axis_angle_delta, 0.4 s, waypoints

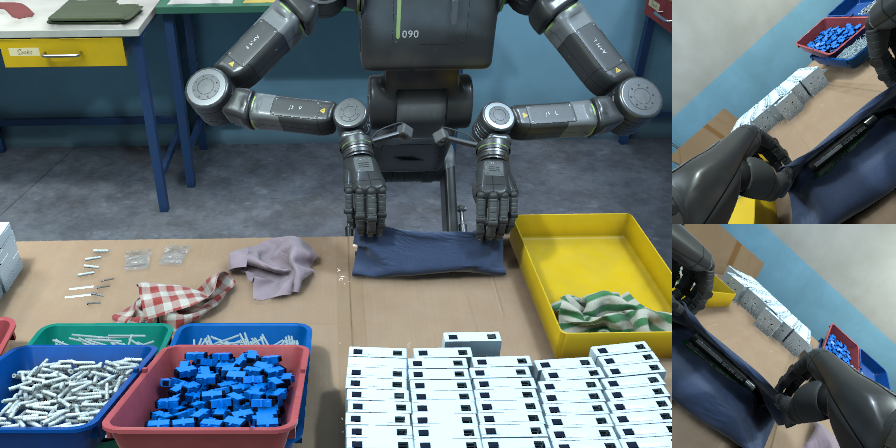R 435 -136 85, 34 4 -94, 93 13 34, 0, tips 15 43 123, 21 54 125, 4 53 124, -13 49 122, -27 52 109. L 447 66 78, 33 -5 -94, -93 12 -34, 0, tips 16 -45 121, 21 -59 125, 4 -57 124, -12 -55 122, -28 -57 109. Base. Camera 1562 -225 808, -85 1 -53, 2 100 -1

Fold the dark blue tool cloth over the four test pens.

right position: -0.4 0.0 0.6; rotation: 0.31 -0.95 0.00 1.5; thumb: 0.2 1.5 -0.6; index: -0.1 -1.0 -0.4; middle: 0.0 -0.2 -0.1; ring: 0.0 0.0 0.0; little: 0.0 0.1 0.0
left position: -0.4 0.0 0.4; rotation: -0.01 -1.00 -0.01 1.5; gripper: 0.1; thumb: 0.0 -0.7 -0.3; index: 0.0 0.8 -0.3; middle: 0.0 0.1 0.0; ring: 0.0 0.0 0.0; little: 0.0 -0.1 0.0
base: 0.0 0.0 0.0
